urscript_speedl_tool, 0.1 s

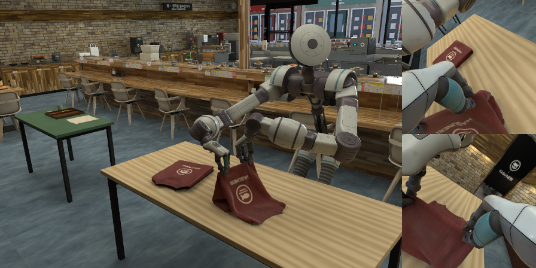R 94 710 1594, 14 98 -14, 68 -19 -71, 0, tips 22 43 154, 31 63 155, 5 62 154. L 226 712 1724, 14 98 -13, 68 -19 -71, 1, tips 22 -43 154, 30 -65 156, 9 -65 155. Base. Camera 909, -1 30 95, 100 4 0

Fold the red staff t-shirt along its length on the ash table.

speedl(in_tool([0.007, -0.054, -0.014, -0.06, -0.01, 0.00]), a=5) # right
rq_move(255) # right
set_thumb([0.000, 0.000, 0.000]) # right
set_index([0.000, 0.000, 0.000]) # right
set_middle([0.000, 0.000, 0.000]) # right
speedl(in_tool([0.006, -0.057, -0.018, 0.00, 0.00, 0.00]), a=5) # left
rq_move(255) # left
set_thumb([0.000, 0.000, 0.000]) # left
set_index([0.000, 0.000, 0.000]) # left
set_middle([0.000, 0.000, 0.000]) # left
set_base([0.000, 0.000, 0.00])
